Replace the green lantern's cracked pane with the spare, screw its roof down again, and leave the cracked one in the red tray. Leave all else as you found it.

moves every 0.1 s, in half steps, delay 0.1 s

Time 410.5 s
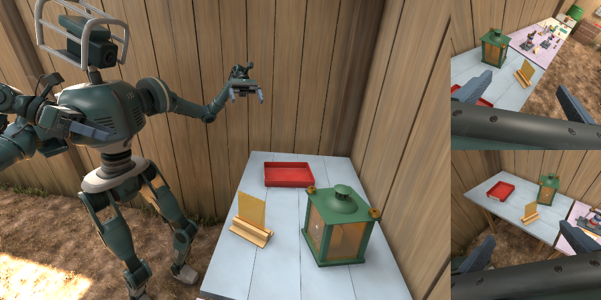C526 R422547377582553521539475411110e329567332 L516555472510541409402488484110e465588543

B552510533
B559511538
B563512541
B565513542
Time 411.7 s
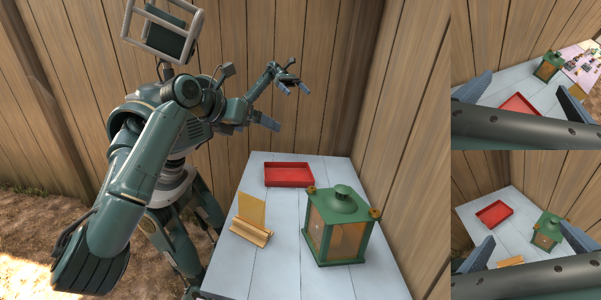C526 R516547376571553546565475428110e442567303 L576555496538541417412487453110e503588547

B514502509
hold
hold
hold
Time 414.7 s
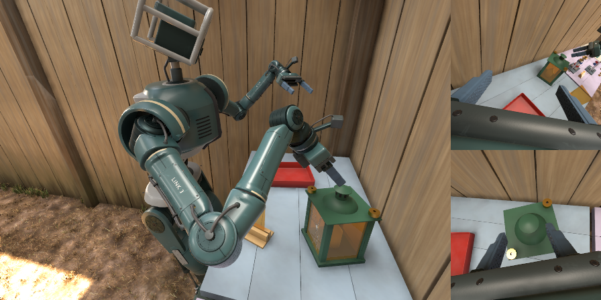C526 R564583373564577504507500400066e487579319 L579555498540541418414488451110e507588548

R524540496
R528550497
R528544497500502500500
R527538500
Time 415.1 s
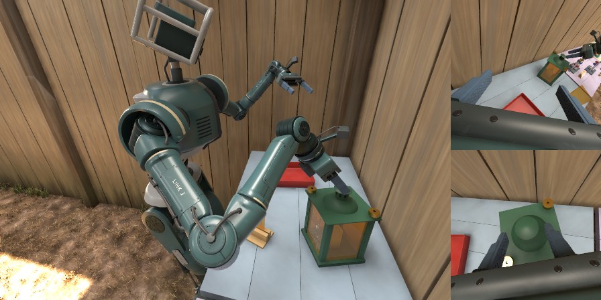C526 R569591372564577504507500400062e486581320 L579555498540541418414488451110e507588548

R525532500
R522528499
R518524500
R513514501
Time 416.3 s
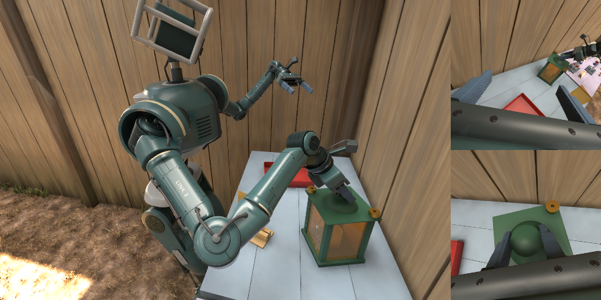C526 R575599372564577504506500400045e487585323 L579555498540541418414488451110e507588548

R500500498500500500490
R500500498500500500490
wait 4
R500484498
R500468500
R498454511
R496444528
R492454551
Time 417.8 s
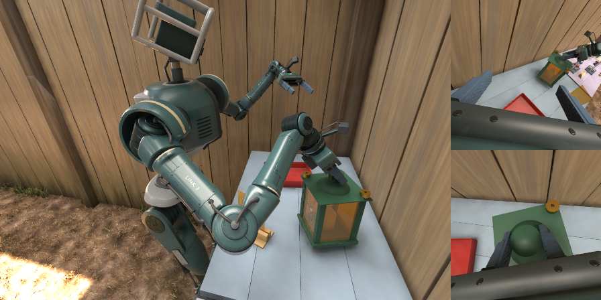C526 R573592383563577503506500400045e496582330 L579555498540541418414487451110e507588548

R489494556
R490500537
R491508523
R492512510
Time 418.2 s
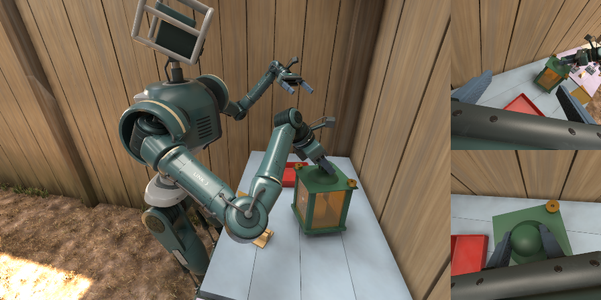C526 R571593397564577504507500400045e500584336 L579555498540541418414487451110e507588548

R495512505
R497512503
R496510501
R494502501
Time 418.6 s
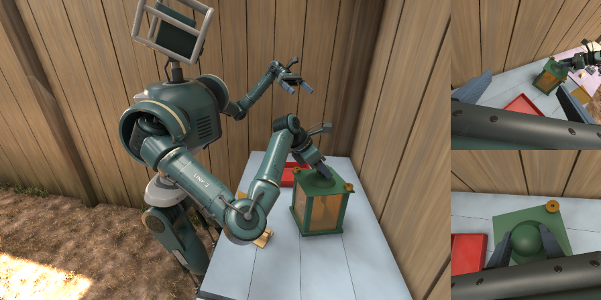C526 R571598399564577504507500400045e499586337 L579555498540541418414487451110e507588548

hold
R494494499
hold
R498504499500500502519
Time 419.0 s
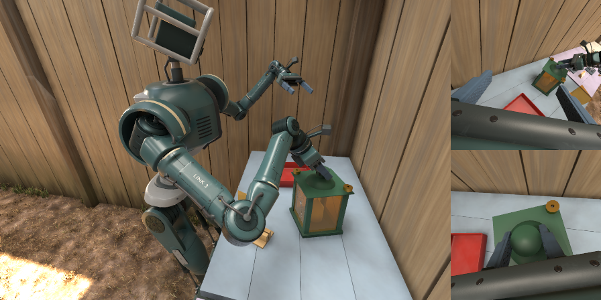C526 R571599399564576504507500400045e499587337 L579555498540541418414488451110e507588548

hold
R496508499500500502500
hold
R496502499 L499500496502502500460
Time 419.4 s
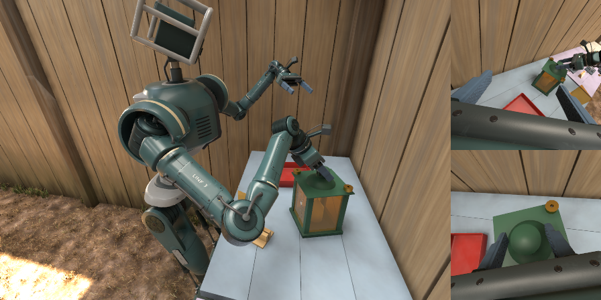C526 R571599399564576504507500400064e499587337 L579555498540541418413488451110e507588547

R479480499 L497504478509508496460
R462458497502502501480 L493510454519518492460
R459448493510514506500e512468489 L491516434524528488460
R469448491519528512500e519448485 L488520423530534487460
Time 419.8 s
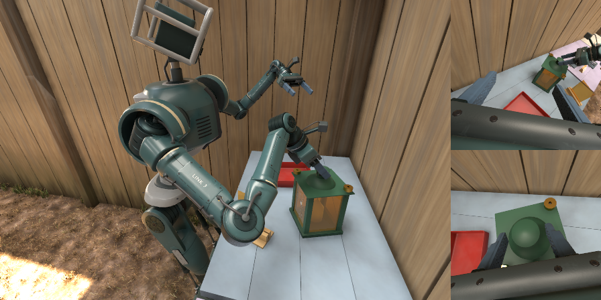C526 R567595399564577505506501400062e499586336 L578556493536545419410493457092e508586548

R489466490528540516500e519456493 L485522419531536484461
R510486489533548519500e516466498 L482522422533538482500
R520498489536552520500e516476508 L478522425533540482500
R520498489534552521500e514476505 L477522427533542482500
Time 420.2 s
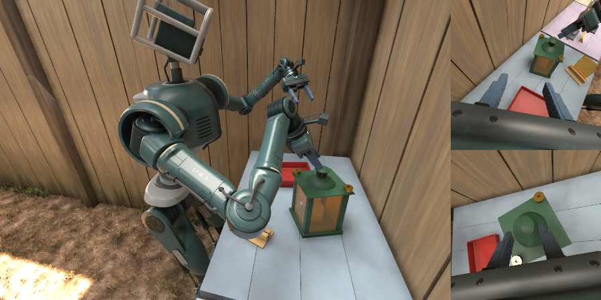C526 R564587396557582503478519404044e502577334 L575561477521561423402511482056e517580546

R520498489531554519500e514480509 L475522430533542482500
R520496487529556520500e516472508 L474524432531542482500
R520496489527556520500e515476511 L474524434531544482500e551476455
R520496489525556519500e514472509 L474522434531546482500e548460460
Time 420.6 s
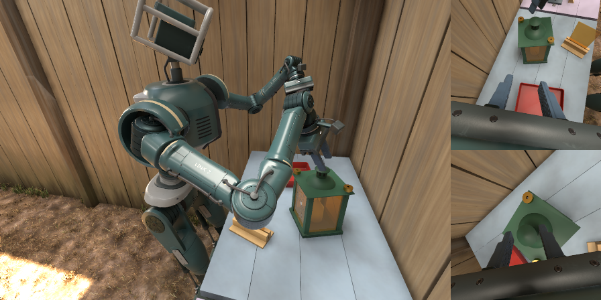C526 R568587394545589503439533428044e506572336 L570566461508576436405524517044e529577536

R518496490523558517500e514466505 L472522435529548483500e546450460
R518496490523558517500e514466507 L472524433529548485500e544454453
R520496489521560518500e515468511 L471524431527550485500e545450440
R520496489519560518500e516468515 L470524425528550487500e543446438
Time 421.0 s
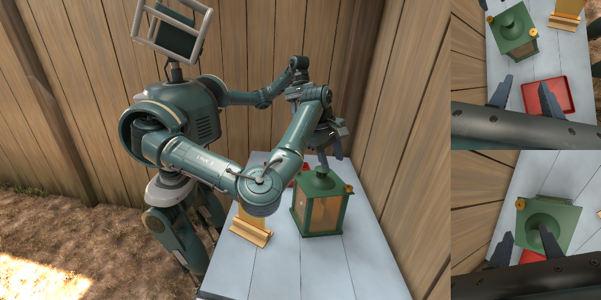C526 R572586392534594502412532466044e509565338 L564571447499588453421527554044e539568527

R520496487517560519500e515474519 L469524421526550488500e543442428
R520494489515562519500e515470519 L468524417526552488500e537442413
R520496487512562518500e516472523 L468526415528552487500e536446399
R520496487508562517500 L472530416530548487500
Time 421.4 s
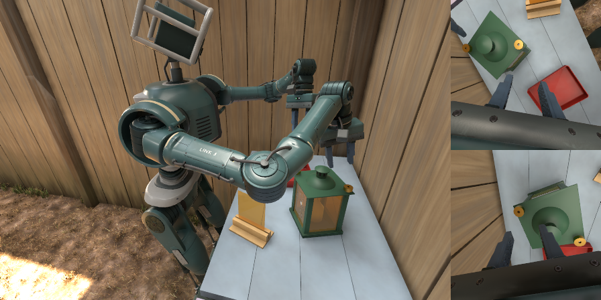C526 R576585389521598502403520513044e512559341 L558577430493596474450519584044e548556511

R520496489506562517500 L478542423530544487500
R520496489506562517500 L483550436527536485500
R520504489504562518500 L491552463516522490500
R516516490502558516500 L497548488
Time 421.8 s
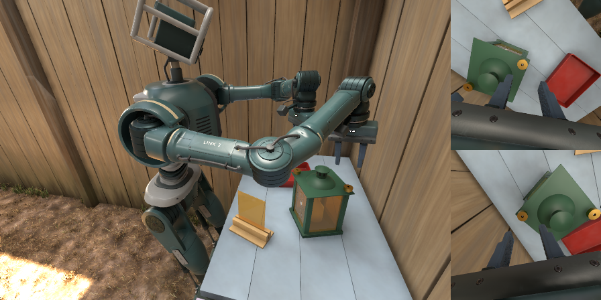C526 R581584387508600500418507556044e516555348 L553585414498600498482502598044e552550487

R511534495500538510500e506498515 L500530502e501468512
R506544499499516504500e499520506 L500510502
R501530498500504500500
hold
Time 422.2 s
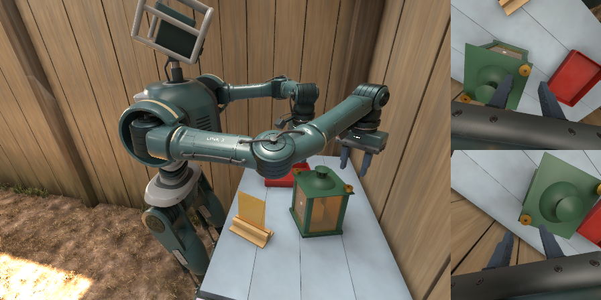C526 R583590385500600500437500578044e517555353 L552592412500600500485500599044e552547486

L500500500
R498500500500500500500
hold
R500502500 L500502500
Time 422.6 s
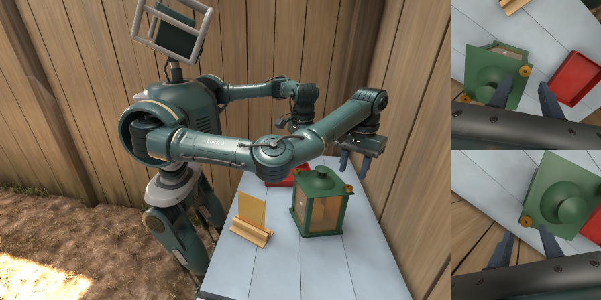C526 R583592385500600500438500578044e517557353 L552592412500600500485500599044e552547486

R500508500500492500500 L500514498500490500500
R500518500500486500500 L500528498500480500500
R500528498500480500500 L497542497500478500500
R500534500500478500500 L498548499500480500500
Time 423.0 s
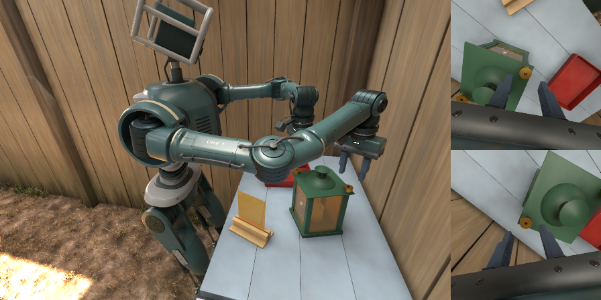C526 R583594385500600500434500575044e517558353 L552595412500600500478500598044e552549486

R498536500500482500500 L498550499500488500500
R498538500500488500500 L500544500500494500500
R500538500 L500526500
R500532500
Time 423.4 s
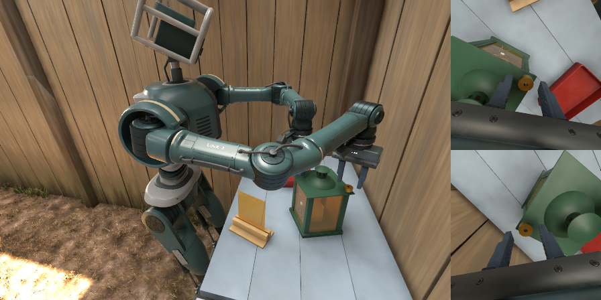C526 R583601385500600500425500566044e516562352 L551605412500600500468500595044e552554486

R500520498 L500500500
hold
R500500500
R500500500500500500460 L500500500500500500460
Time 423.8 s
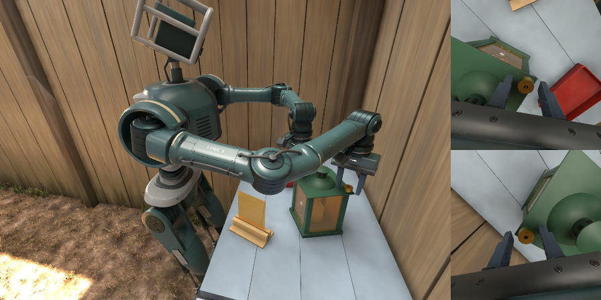C526 R583606385500600500424500565044e516564352 L552606412500600500468500595044e552554486

R500500500500500500460 L500500500500500500460
R500500500500500500460 L500500500500500500462
hold
hold
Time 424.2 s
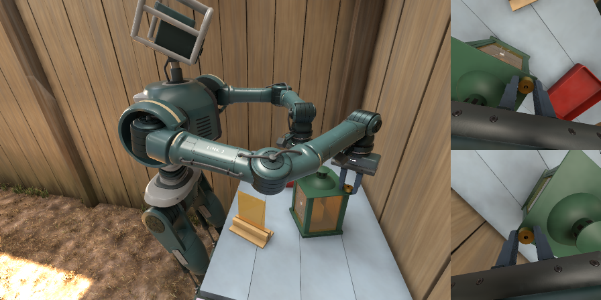C526 R583606385500600500424500565026e516564352 L552606412500600500468500595025e552554486

hold
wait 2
R500498500500454500500 L500500498500454498500
R500498500500408500500 L500500498500410498500
R500500500500392498500 L500500498498392499500
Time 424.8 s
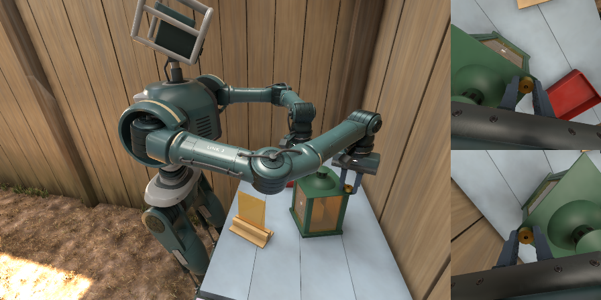C526 R583606385500600500412500547025e516564352 L552606412500600500448500585023e552554486

R500500502500392498500 L500500498498390499500
R499500502500390498500 L500500498498390499500
R499500502500388498500 L500500498498390499500
R498500500500390498500 L500500498498390499500
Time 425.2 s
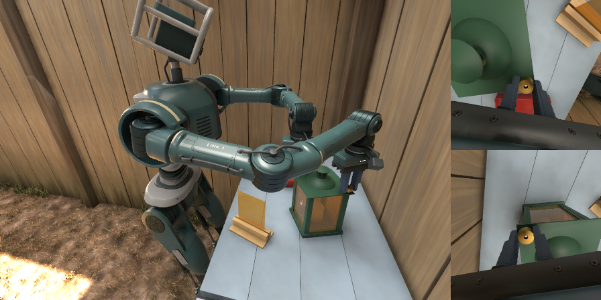C526 R583606385500600500405500469025e516561351 L552606412500600501402499521023e552555486

R498500500500390498500 L500500498497390497500
R498500500502390500500 L500500498499388496500
R498500500502390500500 L500500500500390498500
R496500501500390498500 L500500500500390498500e500500500
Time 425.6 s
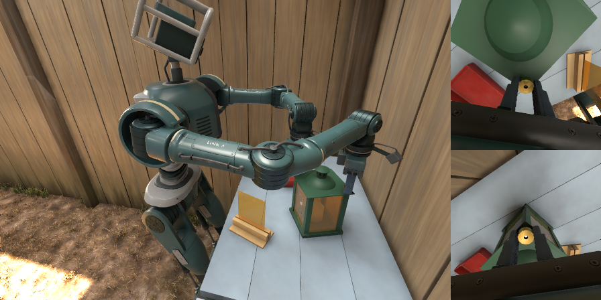C526 R583606385500600500457500410025e516560350 L552606412499600500418500443023e552556486

R496500501500390498500 L500500498499390496500
R496500501500388500500 L500498498499388496500
R498500500500390500500 L500498498500390498500
R498500500500390500500 L500500498500390498500
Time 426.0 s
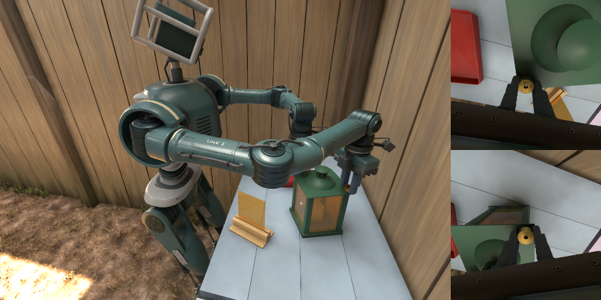C526 R583606385500600500537500407025e516558350 L552606412500600500485500401023e552557486

R496500501500390500500 L500500498500390498500
R498500499500390500500 L500500498500390498500
R498500499500390500500 L500500498500390498500
R498500499500388498500 L500500498500388498500
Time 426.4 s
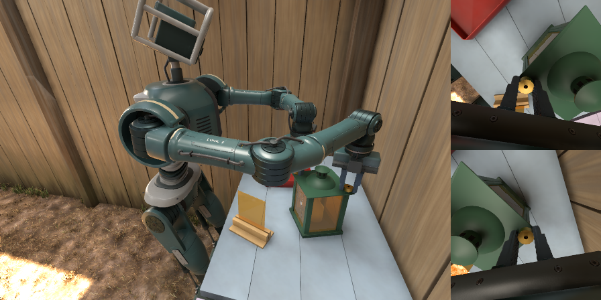C526 R583606385500600500588500453025e516557350 L552606412499600500553500415023e552558486

R498500499500404498510 L500500498500404498510
R498500499500480500508 L500500498500480498500
R500500500500564500500e498510500 L500500500500564500500
R500500500500606500500 L500498500500604500500
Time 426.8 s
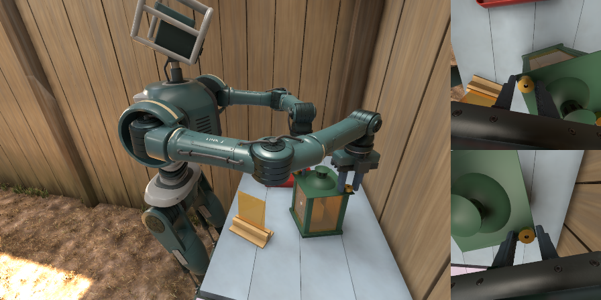C526 R583606385500600500600500498033e516556350 L552606411500600500586500448033e551560486

R500500500500612502500 L500500500500612500500
R500500500500612500500 L500500500502614500500
R500500500500614500500 L500500502502614501500
R500500500500614502500 L500500500500612502500
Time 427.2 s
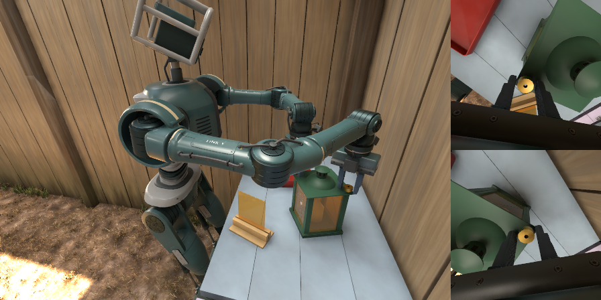C526 R583606385500600500574500433033e516558350 L552606411500600500530500405033e552558486

R500500500500612502500 L500500500500612502500
R500500500500612500500 L500500500500614500500
R500500500500612500500 L500500500500612500500
R500500500500614502500 L500500500500612500500
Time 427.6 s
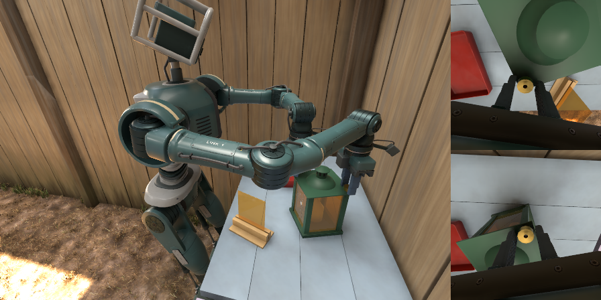C526 R583606385500600500500500400033e516559350 L552606412500600500450500414033e552557486

R500500500500614502500 L500500500502612501500
R500500500500612502500 L500500500502612501500
R500500500500612500500e501514504 L500500500500614502500
R500500500500614500500 L500500500500614500500
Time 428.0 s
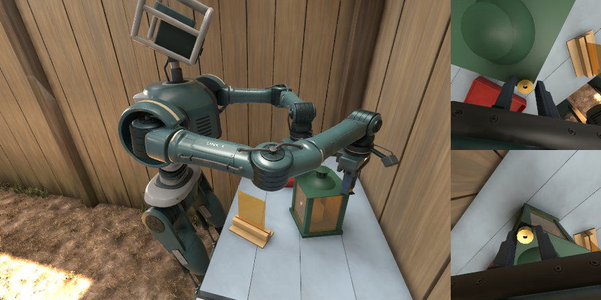C526 R583606385500600500426500433033e516560350 L552606412500600500402500478033e552556486

R500500500500612502500 L500500500500612500500
R500500500500612502500 L500500500500612502500
R500500500500612502500 L500500500500612502500
R500500500500614502500 L500500500500614500500
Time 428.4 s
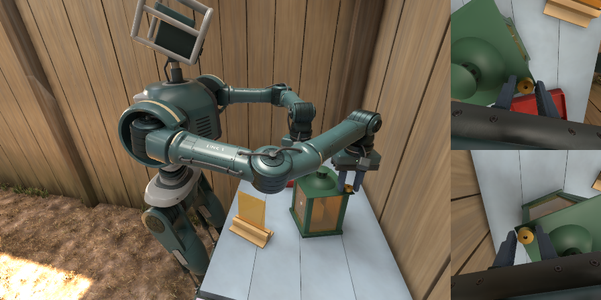C526 R583606385500600500402500520033e516562351 L552606412500600500425500566033e552555486

R500500500500598500467 L500500500502598500467
R500500500500520500500 L500500500502520500500
R500500500500438500500 L500500500500438500500
R500500500500396500500 L500500500498396500500
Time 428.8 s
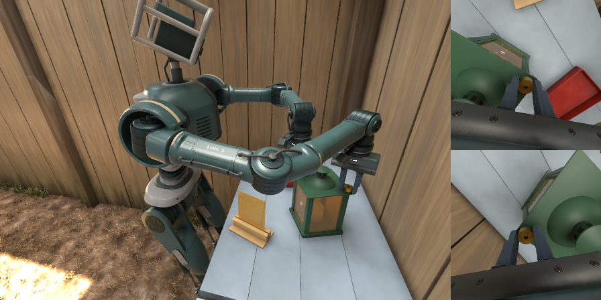C526 R583606385500600500416500555025e516563351 L552606412500600500455500589023e552554486

R500500500500388500500 L500500500498388499500
R500500500500386498500 L500500500498386499500
R498500500500386498500 L500500500498388499500
R498500500500386498500 L500500500500388498500
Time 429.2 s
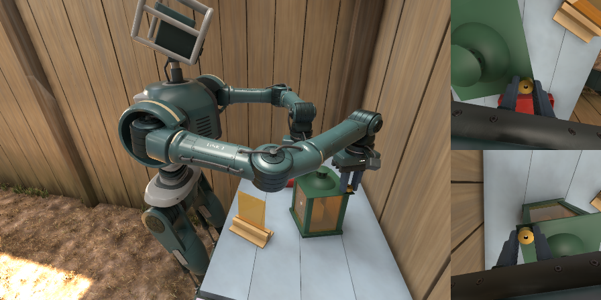C526 R583606385500600500403500476025e516561351 L552606412500600500404500528023e552555486

R498500500500388498500 L500500500500386498500
R498500500500388498500 L500500500499386496500
R498500500500386498500 L500500500499388496500
R498500500500386498500 L500500500500388498500e500494502
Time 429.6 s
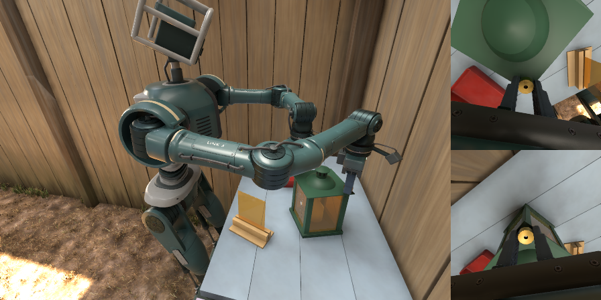C526 R583606385500600500443500418025e516559350 L552606412499600500410499456023e552556486

R496500501500388500500 L498500500500388498500
R496500501500388500500 L498500500500386498500
R496500501500386500500 L498500499500386498500
R498500500500386500500 L500500498500386498500
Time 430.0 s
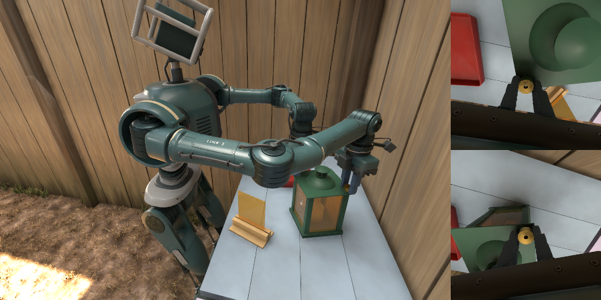C526 R583606385500600500533500406025e516558350 L552606412499600500482500402023e552556486

R498500500500388500500 L500500498500388498500
R498500500500386500500 L498500499500388498500
R498500499500386500500 L498500499500388498500
R498500499500388498500 L498500499500388498500
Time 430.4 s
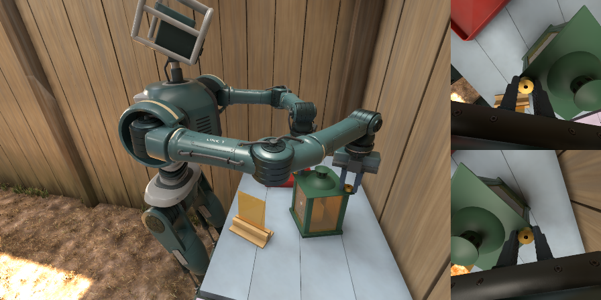C526 R583606385500600500592500461025e516557350 L552606412500600500560501420023e552557486

R498500499501402498510 L498500499500402498510
R498500499500480500508e500506500 L500500498500480498500
R500500500500562500500 L500500498500562500500
R500500502500604500500 L500500500500604500500
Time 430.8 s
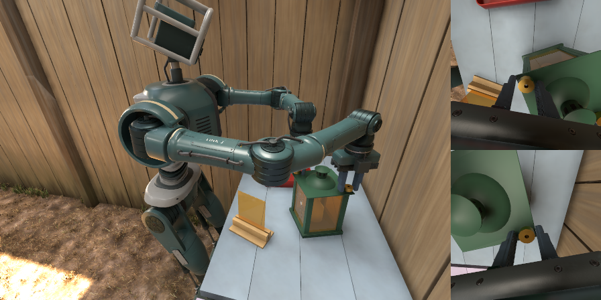C526 R583606385500600500600500498033e516556349 L552606412500600500586500448033e552558486

R500500500500614502500 L500500500500612500500
R500500498500612502500 L500498500500612500500
R500500500500612500500 L502498500500614500500
R500500500500614500500 L502500500502614501500
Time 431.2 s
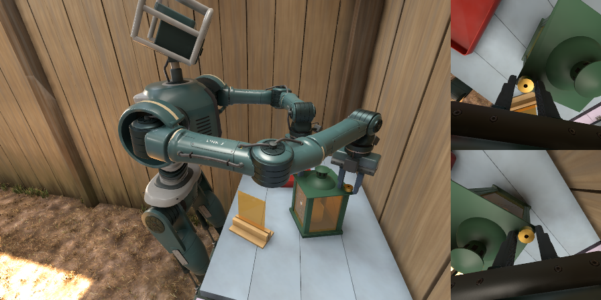C526 R583606385500600500567500426033e516558350 L552606411500600500520500402033e552557486

R500500500500614502500 L500500500502612501500
R502500500500614502500 L500500500500612500500
R502500500500612500500 L500500500500612500500
R500500500500612500500 L500500500500614502500
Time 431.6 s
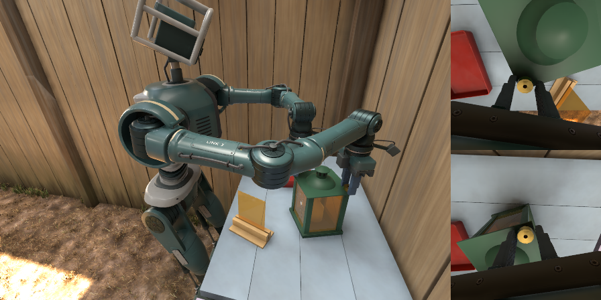C526 R583606385500600500489500401033e516558350 L552606412500600500441500419033e552556486

R500500500500612502500e499512504 L500500500500612502500
R500500500500612502500 L500500500500612500500
R500500500500614502500 L500500500500614500500
R500500500500614502500 L500500500502614500500
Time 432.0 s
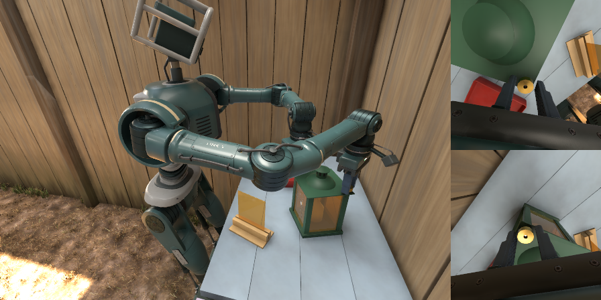C526 R583606385500600500419500441033e516560350 L552606411500600500401500489033e552555486

R500500500500612502500 L500500500502612501500
R500500500499612502500 L500500500500612502500
R500500500498612500500 L500500500500612502500
R500500500500614500500 L500500502500614500500
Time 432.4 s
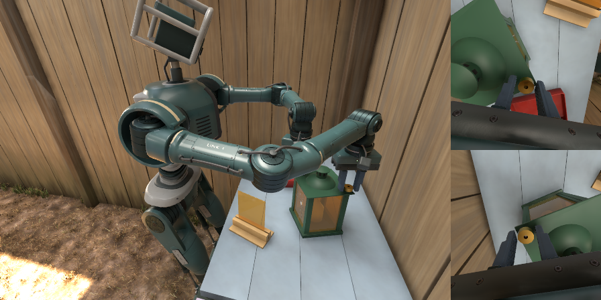C526 R583606385500600500402500520033e516562351 L552606411500600500425500566033e552554486

R500500500500606500500 L500500500500606500500
R500500500500566502500 L500500500500566500500
R500500500500524500500 L500500500502524500500
hold
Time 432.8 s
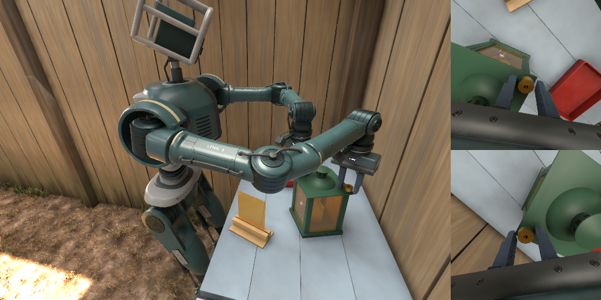C526 R583606385500600500431500572033e516563352 L552606412500600499476501597033e552554487

R500500498500500500500 L500500498500500500500
hold
R500500502500492500467 L500500500500492500467
R500500502500454500500 L500500500500454500500
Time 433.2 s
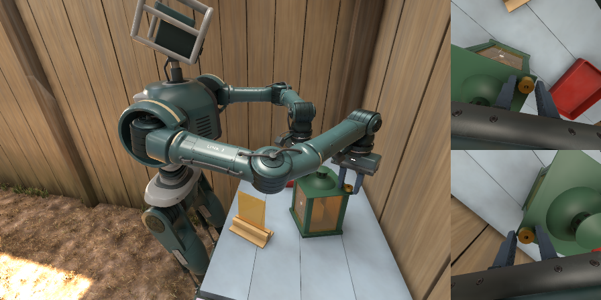C526 R583606385500600500431500572033e516563351 L552606411500600500476500597033e552553486

R500500500500412500500 L500500500498412500500
R500500500500392500500 L500500498498390499500
R500500500500388500500 L500500498498388499500
R500500500500386498500 L500500498498388499500
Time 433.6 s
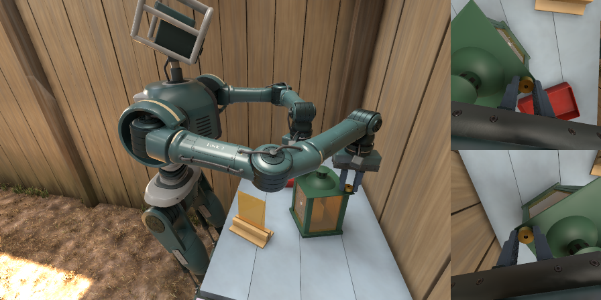C526 R583606385500600500402500518025e516562351 L552606412500600500423500564023e552554486

R498500500500386498500 L500500498498386499500
R498500500500386498500e499500496 L500500498498386499500
R498500500500388498500 L500500498497388497500
R498500500502386500500 L500500498499388496500
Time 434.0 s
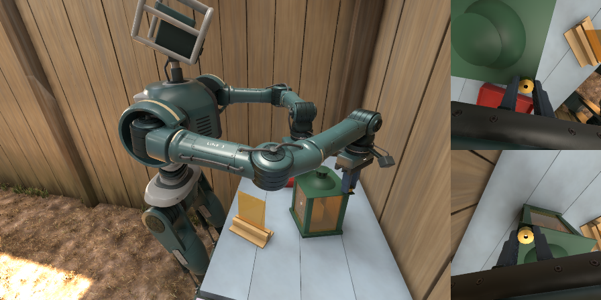C526 R583606385500600500421500439025e516560351 L552606412499600500401499486023e552555486

R498500500502386500500 L500500498499388496500
R498500500501386498500 L500500498499386496500
R498500500501388498500 L500500498500388498500
R498500500500388498500 L500500498500386498500
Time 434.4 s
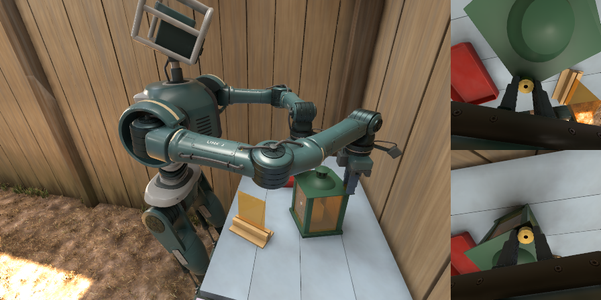C526 R583605385500600500482500402025e516559350 L552606412499600500435500424023e552556486

R498500500500388500500 L500500498499386496500
R498500500500386500500 L500500498499388496500
R498500500500386500500 L500500498500388498500
R498500500500386500500 L500500498500388498500e500500500
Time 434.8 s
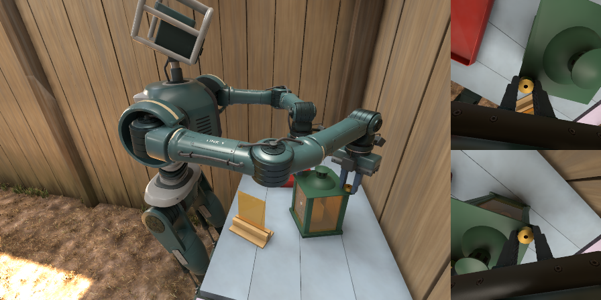C526 R583605385500600500569500427025e516557350 L552606412500600500523500403023e552558486

R498500500500386498500 L500500498500386498500
R498500500500388498500 L500500498500386498500
R498500500500402500510 L500500498500402498510
R498500500500480500508 L500500498500480498500
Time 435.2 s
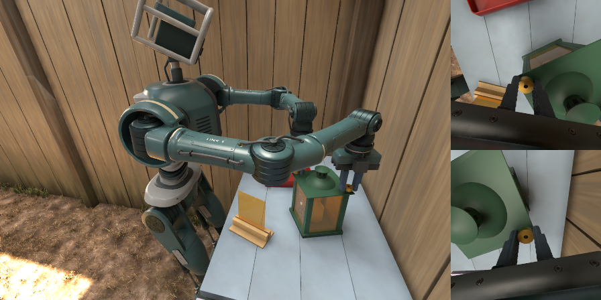C526 R583605385500600500600500491025e516556350 L552605412499600500582501443023e552558486

R500500500500562500500 L500500498500564498500
R500500500500604500500 L500500500500604500500
R500500500500614500500 L500500502500612500500
R500500500500614502500e501512504 L500500502500612500500
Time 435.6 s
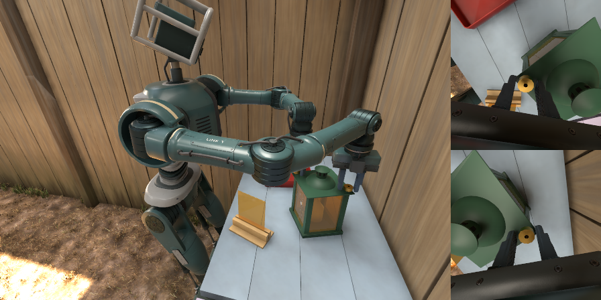C526 R583605385500600500591500459033e516556350 L552605411500600500558500419033e552558486

R500500500500612502500 L500500500502614501500
R500500500500612500500 L500500500502614501500
R500500500500612500500 L500500500500612500500
R500500498500612502500 L500500500500612500500
